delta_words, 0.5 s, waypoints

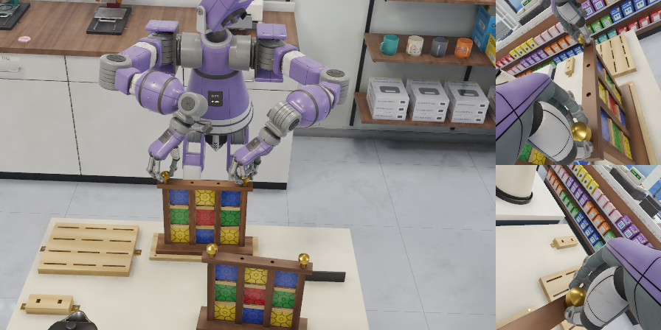R -190 1075 1444, 1 100 0, -81 1 -58, 20, tips 15 30 124, 24 65 125, 6 65 125, -10 43 56. L 42 1074 1444, 1 100 0, 93 -1 37, 20, tips 16 -30 124, 24 -65 125, 6 -65 124, -10 -42 57. Base. Camera 1367, 3 58 81, 100 -5 0

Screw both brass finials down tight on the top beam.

R left 1 up 2 cw 12 close 14t503521493i498490497m499489496r500499500 L up 1 cw 12 tipleft 1 close 14t500481493i498511497m500509497r499499499 B501500500
